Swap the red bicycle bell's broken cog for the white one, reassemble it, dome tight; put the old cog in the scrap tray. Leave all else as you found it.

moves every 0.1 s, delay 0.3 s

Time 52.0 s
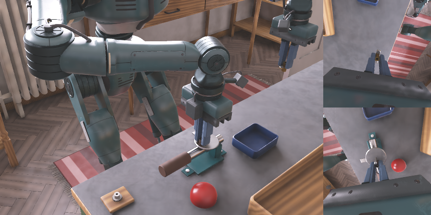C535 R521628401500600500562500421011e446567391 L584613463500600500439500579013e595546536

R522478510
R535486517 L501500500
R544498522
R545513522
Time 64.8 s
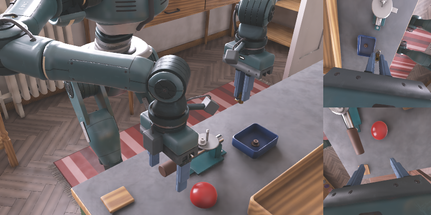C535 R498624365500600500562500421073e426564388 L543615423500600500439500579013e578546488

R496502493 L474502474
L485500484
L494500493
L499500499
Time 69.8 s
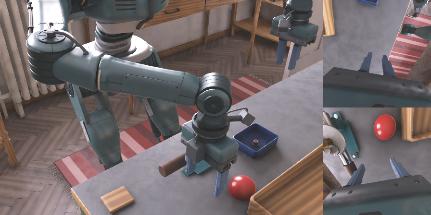C535 R520635375500600500562500421073e446570391 L584613463500600500439500579030e595546536

R522499504500532500500
R522499504500532500500
R522499505500532500500
R522500505500532500500
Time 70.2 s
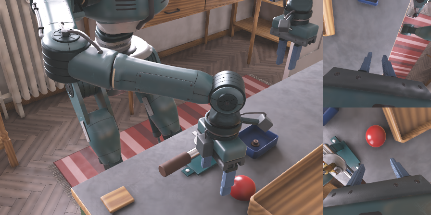C535 R527635377500600500531500405073e452570393 L584613462500600500439500579030e595546536

R522501505499532500500
R521502504499529500500
R518502504500525500500
R510501502500515500500
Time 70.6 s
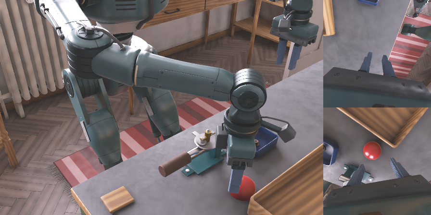C535 R536635379500600501483501401073e463571397 L584613462500600500439500579030e595546536

R503500501
R500500500
R500500500500500500500
hold
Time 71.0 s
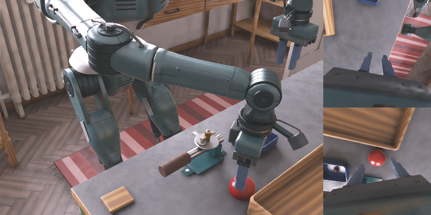C535 R542635380499600500455500411073e471571402 L584613462500600500439500579030e595546536

R500502500
R500509500
R501517500
R501522500
R500522499
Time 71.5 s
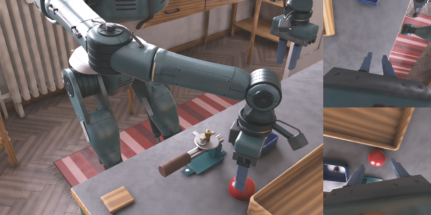C535 R542636380500600500455500411073e471572402 L584613462500600500439500579030e595546536

R500518500
R500513500
hold
hold
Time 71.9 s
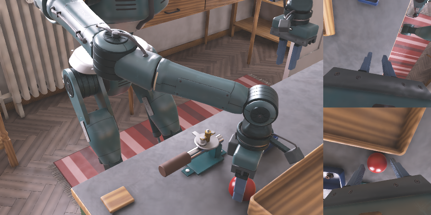C535 R543645380499600501455500411073e473576404 L584613462500600500439500579030e595546536

R500500500
hold
R500500500500500500460
R500500500500500500460
R500500500500500500460
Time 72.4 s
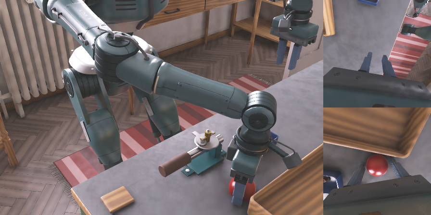C535 R543647380500600500455500411073e473577405 L584613462500600500439500579030e595546536

R500500500500500500460
R500500500500500500490
R500500500500500500490
R500497500500500500490
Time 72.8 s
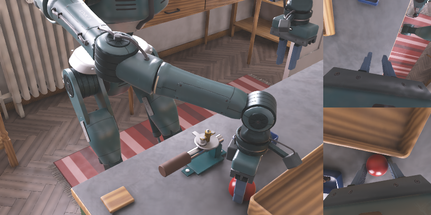C535 R543647380500600500455500411058e473577405 L584613462500600500439500579030e595546536

R499485501
R497471503500499500500
R494458508500498500500
R490451513500496500500
R485449519500495500500
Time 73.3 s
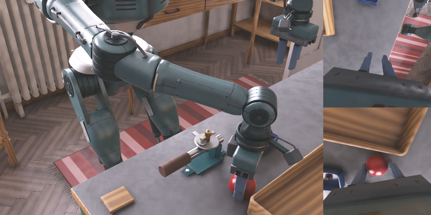C535 R542643380500600500455500411057e472576404 L584613462500600500439500579030e595546536

R480457524501493500500
R473474533501491500500
R468491538501489500500
R472500534501490501500
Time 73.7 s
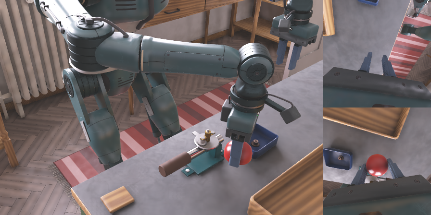C535 R537623387500600499461499408057e464567397 L584613462500600500439500579030e595546536

R480502525501493501500
R490502514 L500500500
hold
hold
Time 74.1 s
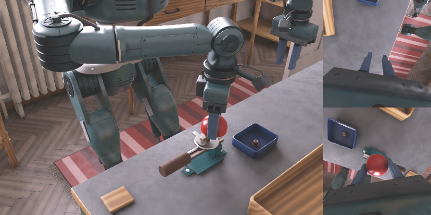C535 R526619401500600500474500403057e451564392 L584613462500600500439500579030e595546536

hold
R500509500
R501516500
R500517500
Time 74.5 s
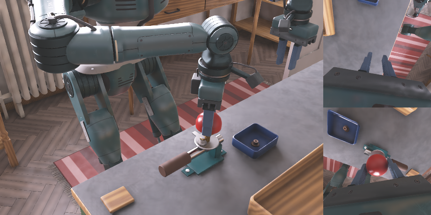C535 R524619403500600500476500403057e449564391 L584613462500600500439500579030e595546536

R500513500
R500511500
R500508500
R500504500
